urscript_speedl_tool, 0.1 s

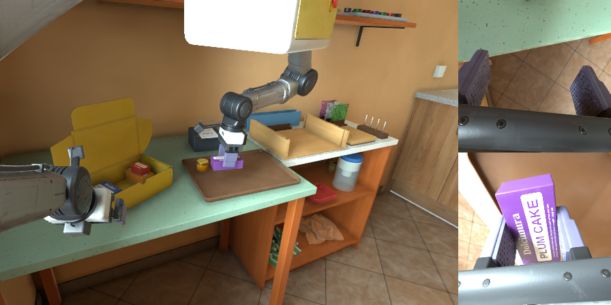R 17 382 776, -10 99 -3, -29 0 96, 46. L -248 364 446, -8 76 64, 99 0 12, 94. Base. Camera 485, 3 42 91, 100 -6 0

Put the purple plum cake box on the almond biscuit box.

speedl(in_tool([0.290, -0.034, 0.018, -0.08, -0.01, 0.76]), a=5) # right
rq_move(144) # right
speedl(in_tool([0.000, 0.000, 0.000, 0.00, 0.00, 0.00]), a=5) # left
rq_move(0) # left
set_base([0.000, 0.000, 0.00])
